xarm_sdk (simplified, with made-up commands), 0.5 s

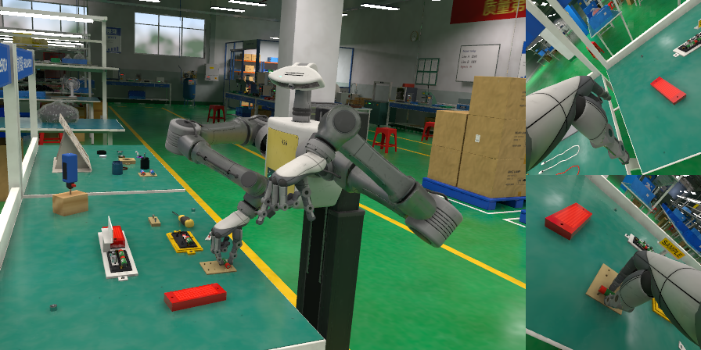R 386 194 21, 0 0 -100, 100 -6 0, 2, tips 16 38 135, 17 65 136, 7 47 81, -11 44 72. L 397 546 265, 0 0 -100, -100 0 0, 74, tips 9 10 133, 17 -112 134, 6 -47 80, -11 -43 71. Base. Camera 882 1393 568, -44 -87 -21, -90 43 6
right.set_servo_cartesian([385.8, 194.0, 21.0, -179.9, 0.0, 86.3])
right.set_gripper_position(15)
right.move_thumb(16.3, 37.8, 135.3)
right.move_index(16.7, 64.8, 135.9)
right.move_middle(6.9, 47.0, 80.7)
right.move_ring(-10.7, 43.5, 71.7)
left.set_servo_cartesian([396.7, 545.6, 265.5, 179.9, -0.1, -90.0])
left.set_gripper_position(603)
left.move_thumb(8.7, 10.1, 133.0)
left.move_index(16.6, -112.1, 134.3)
left.move_middle(6.3, -47.1, 80.2)
left.move_ring(-11.0, -43.1, 71.4)
base.move(0.0, 0.0, 0.0)

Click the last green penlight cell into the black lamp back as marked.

right.set_servo_cartesian([386.3, 193.1, 39.9, -179.8, 0.1, 85.8])
right.set_gripper_position(0)
right.move_thumb(18.4, 56.2, 128.0)
right.move_index(19.8, 47.3, 129.5)
right.move_middle(6.9, 47.2, 75.7)
right.move_ring(-10.7, 43.6, 67.4)
left.set_servo_cartesian([396.9, 545.6, 265.4, 180.0, -0.1, -90.0])
left.move_thumb(8.8, 9.9, 133.1)
left.move_index(16.9, -112.4, 134.8)
left.move_middle(6.4, -47.1, 80.6)
left.move_ring(-11.0, -43.1, 71.3)
